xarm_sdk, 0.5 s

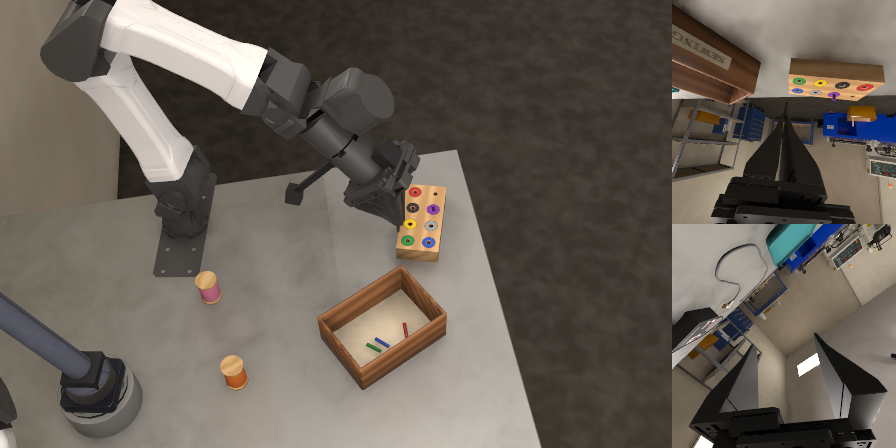R 270 -327 127, 95 27 -14, -18 87 46, 75. L 384 234 92, 66 -21 -72, 31 95 1, 4. Camera 417 -472 1009, -10 60 -79, 100 5 -8
right.set_servo_cartesian([269.7, -327.5, 127.1, 107.2, 60.9, 121.0])
right.set_gripper_position(850)
left.set_servo_cartesian([384.0, 234.1, 92.1, 179.4, 43.7, 161.8])
left.set_gripper_position(41)

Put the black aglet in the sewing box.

left.set_servo_cartesian([353.1, 126.9, 97.8, 179.7, 42.0, 148.3])
left.set_gripper_position(0)
